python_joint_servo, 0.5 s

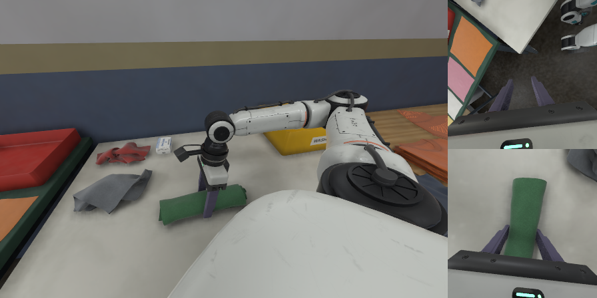R joints 85 87 -90 132 88 -75 -7, 343 -313 14, 12 16 -98, 78 -62 0, 71. L joints 132 73 -99 124 108 -95 -37, 386 294 221, 30 -9 -95, -95 -3 -29, 50. Torso joints 284. Base. Head -57 36. Camera 117 -74 449, 44 -68 -58, -84 -54 0
right.servo_j([1.485, 1.527, -1.563, 2.303, 1.542, -1.316, -0.125])
right.gripper.move(0.071)
left.servo_j([2.312, 1.282, -1.726, 2.157, 1.878, -1.656, -0.646])
left.gripper.move(0.050)
torso.move(0.284)
base.move(0.000, 0.000, 0.000)
head.move(-1.000, 0.621)

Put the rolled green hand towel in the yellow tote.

right.gripper.move(0.061)
